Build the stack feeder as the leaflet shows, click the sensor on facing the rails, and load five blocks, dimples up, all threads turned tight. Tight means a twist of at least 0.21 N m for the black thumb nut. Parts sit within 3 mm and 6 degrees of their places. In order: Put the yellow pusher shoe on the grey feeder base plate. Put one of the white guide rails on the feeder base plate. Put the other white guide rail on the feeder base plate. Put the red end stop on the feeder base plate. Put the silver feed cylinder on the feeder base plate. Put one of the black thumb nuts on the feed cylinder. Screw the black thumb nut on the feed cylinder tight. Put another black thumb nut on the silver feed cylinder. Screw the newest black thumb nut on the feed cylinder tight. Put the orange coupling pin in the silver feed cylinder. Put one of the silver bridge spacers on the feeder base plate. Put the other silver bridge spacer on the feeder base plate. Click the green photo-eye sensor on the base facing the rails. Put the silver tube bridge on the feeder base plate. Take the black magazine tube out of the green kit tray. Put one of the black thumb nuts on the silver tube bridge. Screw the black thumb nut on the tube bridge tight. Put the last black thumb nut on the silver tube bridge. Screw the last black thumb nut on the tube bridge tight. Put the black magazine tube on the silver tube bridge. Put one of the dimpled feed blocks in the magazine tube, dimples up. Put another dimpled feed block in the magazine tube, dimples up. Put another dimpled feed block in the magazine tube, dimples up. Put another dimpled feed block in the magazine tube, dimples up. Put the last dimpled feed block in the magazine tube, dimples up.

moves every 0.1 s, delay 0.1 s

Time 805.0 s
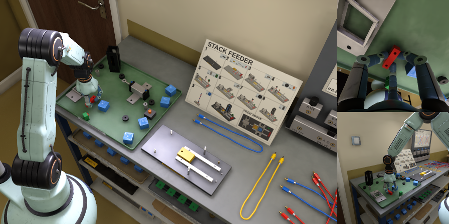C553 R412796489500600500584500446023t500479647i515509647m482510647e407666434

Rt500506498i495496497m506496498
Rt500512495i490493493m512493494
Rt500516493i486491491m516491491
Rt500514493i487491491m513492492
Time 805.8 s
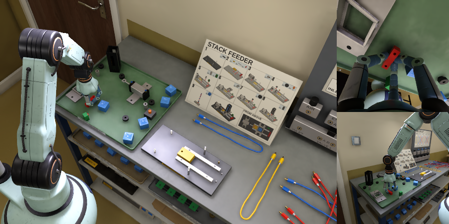C553 R412796489500600500584500446010t500481647i505508643m492508643e407666434

hold
R502475498
R506451496500501500500t500514493i494490494
R518448486
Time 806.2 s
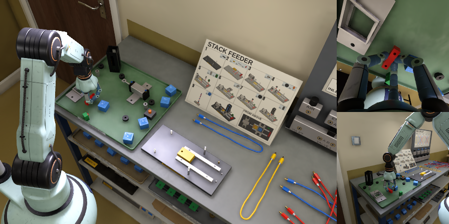C553 R414786488500600501584500446010t500481647i505508643m492508643e407661427

R530461477
R541476471499501500500
R546491467
R549498465499501500500
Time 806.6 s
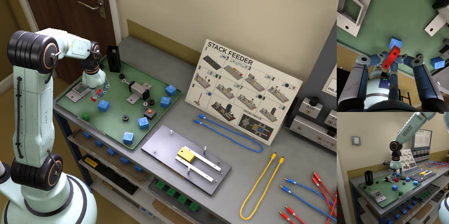C553 R430774476499600500584501445010t500481647i505508643m492508643e411654413

R549500465
R549501465499501499500i494489495m505491496
R549501465
R549500465
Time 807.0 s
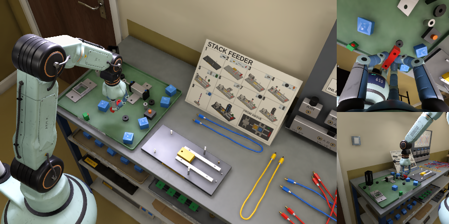C553 R449774462499600500583501444010t500481647i505508643m492508643e416652408

R549500465500501499500
R549500465
R549501465499501499500
R549501465
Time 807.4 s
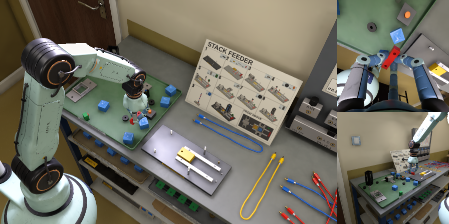C553 R472774445499600501582501443010t500481647i505508644m492507643e425653402

R550501464i495489494
R550500464499501499500
R549500465
R550501465499501499500
